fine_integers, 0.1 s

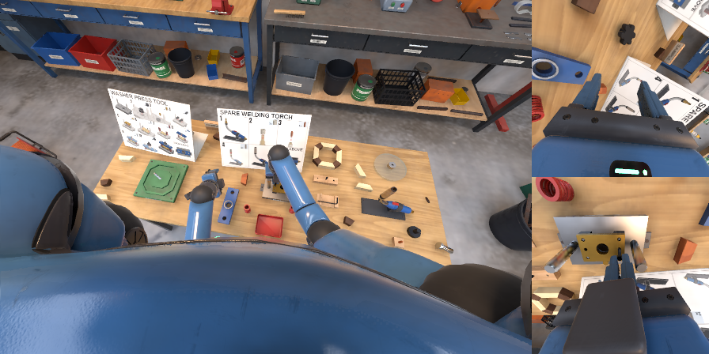R 477 28 93, 0 0 -100, -17 99 0, 8. L 422 282 137, 63 12 -77, 71 31 63, 65. Base. Camera 91 10 923, 43 7 -90, 17 -99 0
47670,2845,9293,-2644,31265,19,826,42154,28189,13657,14584,21226,6673,6486,0,0,0

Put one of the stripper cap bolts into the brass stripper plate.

47687,2846,8745,-2645,31265,19,0,42133,28183,13682,14589,21197,6674,6485,-3,18,1
